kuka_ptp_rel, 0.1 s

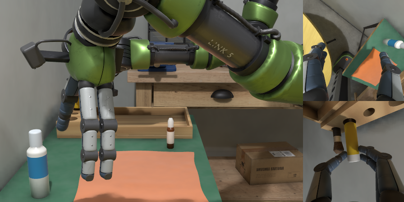R joints -18 16 76 -68 -85 -21, 694 -212 129, 81 -34 -47, 40 92 3, 25, tips 0 -22 145, 12 19 147, -12 20 147. L joints 33 6 115 46 -102 108, 491 381 176, 18 1 -98, 59 -80 10, 126, tips 0 75 145, 12 -74 147, -12 -74 147. Torso joints 675. Base. Camera 330 826 352, 13 -96 -25, -99 -14 0

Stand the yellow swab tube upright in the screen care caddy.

R: PTP_REL {A1 0.11, A2 0.08, A3 -0.83, A4 -0.05, A5 0.39, A6 0.65}
R: GRIP(10.2)
